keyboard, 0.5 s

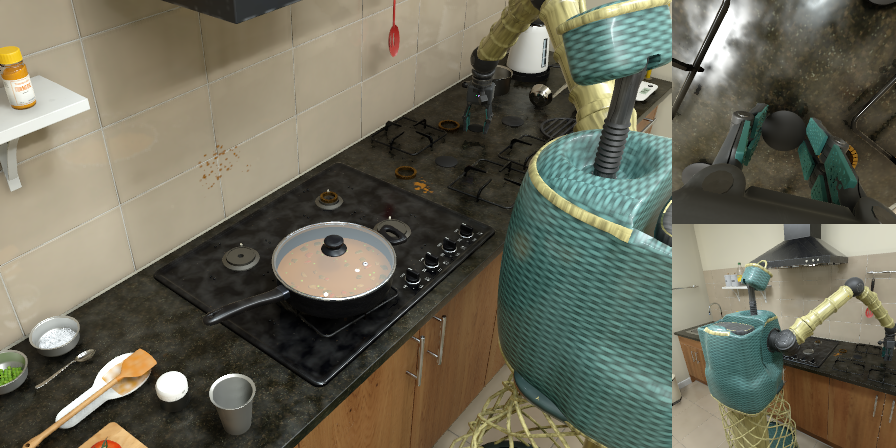R 454 1057 2032, 0 100 1, -94 0 35, 52. Base. Camera 1098, -1 58 81, 100 1 0

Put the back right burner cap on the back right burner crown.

> a94 r18 s104 x10
